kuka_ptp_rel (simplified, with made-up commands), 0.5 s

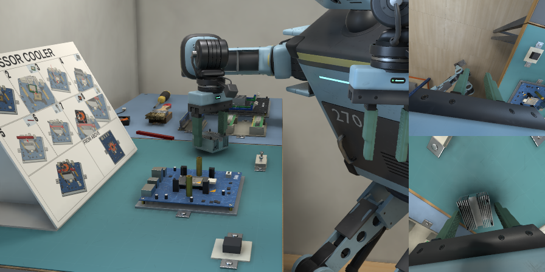R joints 117 52 -74 129 92 -100 -33, 410 -210 30, 1 1 -100, 95 33 1, 76. L joints 144 68 -83 123 111 -106 113, 400 314 148, 0 0 -100, 81 -59 0, 34. Torso joints 290. Base. Camera 912 748 348, -43 -86 -28, -89 45 1

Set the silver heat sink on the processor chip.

R: PTP_REL {A1 0.02, A2 0.01, A3 0.04, A4 -0.01, A5 0.06, A6 -0.06, A7 -0.02}
R: GRIP(47.6)
